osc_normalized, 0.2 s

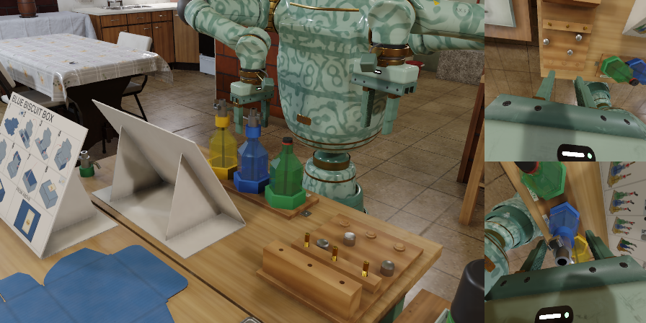R 389 32 196, 0 0 -100, 100 -2 0, 75. L 391 410 306, 1 -1 -100, 0 -100 1, 39. Base. Camera 1096 867 590, -57 -71 -42, -78 63 1

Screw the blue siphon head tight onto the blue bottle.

[-0.006, 0.001, -0.003, -0.001, 0.004, -0.003, -0.37, 0.000, 0.000, 0.000, 0.000, 0.000, 0.000, 0.29, 0.000, 0.000, 0.000]
